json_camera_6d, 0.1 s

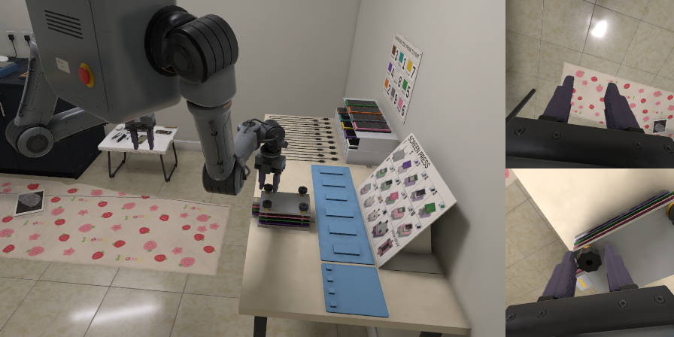R 56 63 1319, -3 86 51, 92 22 -32, 40. L -391 -83 1355, -2 86 52, -100 0 -2, 44. Base. Camera 828, 3 -86 -52
{"right": {"position": [0.056, 0.063, 1.319], "rotation": [0.386, -0.461, 0.799, 0.922, 0.221, -0.318], "gripper": 0.040}, "left": {"position": [-0.391, -0.083, 1.355], "rotation": [0.018, 0.517, -0.856, -1.000, -0.004, -0.024], "gripper": 0.044}, "base": [0.000, 0.000, 0.000]}

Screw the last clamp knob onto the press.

{"right": {"position": [0.056, 0.063, 1.319], "rotation": [-0.100, -0.520, 0.848, 0.994, -0.025, 0.102], "gripper": 0.040}, "left": {"position": [-0.391, -0.083, 1.355], "rotation": [0.018, 0.517, -0.856, -1.000, -0.004, -0.024], "gripper": 0.044}, "base": [0.000, 0.000, 0.000]}
